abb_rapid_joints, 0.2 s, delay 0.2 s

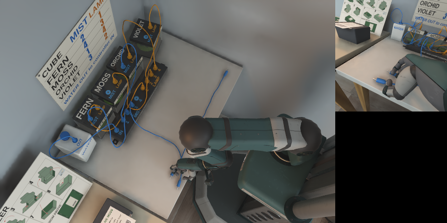R joints -38 69 139 -74 41, 317 242 27, -4 47 -88, 99 10 1, 9, tips 17 30 106, 18 64 107, 6 44 73. Torso joints 725. Base. Camera 253 469 1361, 19 -31 -93, -83 -56 2
MoveAbsJ [-37.7,69.3,138.9,-73.8,41.3], vmax, fine, tool0;
g_MoveTo 8.8;
Set_thumb [17.4,29.8,105.6];
Set_index [17.7,63.8,107.1];
Set_middle [6.1,43.5,73.0];
Set_torso [724.8];
Set_base [0.0,0.0,0.0];

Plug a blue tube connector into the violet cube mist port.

MoveAbsJ [-40.6,73.8,133.9,-73.3,41.5], vmax, fine, tool0;
g_MoveTo 9.5;
Set_thumb [17.4,29.8,106.6];
Set_index [17.7,64.8,108.1];
Set_middle [6.1,43.5,74.0];
